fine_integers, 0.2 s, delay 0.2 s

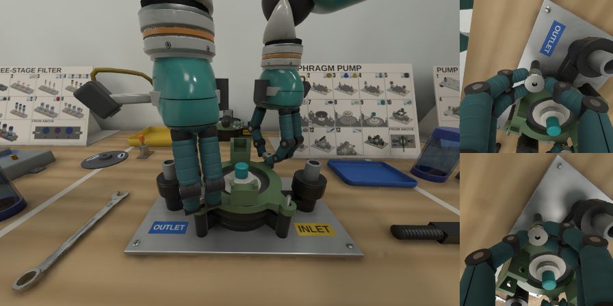R 477 -77 84, 1 1 -100, -82 -57 -1, 16, tips 0 -17 145, 12 17 146, -12 16 146. L 361 42 85, -1 -1 -100, 94 35 -1, 18, tips 0 18 145, 12 -18 146, -12 -16 146. Base. Head 0 25. Camera 200 0 214, 91 0 -42, 0 -100 0
47680,-7730,8430,-27778,14442,-22,1647,0,-1713,14495,1152,1685,14583,-1151,1604,14597,36093,4169,8450,-17874,-25821,136,1771,0,1771,14486,1151,-1773,14619,-1152,-1647,14601,0,0,0,-4,4380

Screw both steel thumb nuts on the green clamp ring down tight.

47625,-7903,8499,-18404,25320,70,87,0,-482,13965,1151,824,14247,-1152,1002,14331,36117,4061,8417,-27552,-15114,113,194,0,590,14046,1152,-588,14223,-1151,-716,14288,-5,6,-1,16,4372
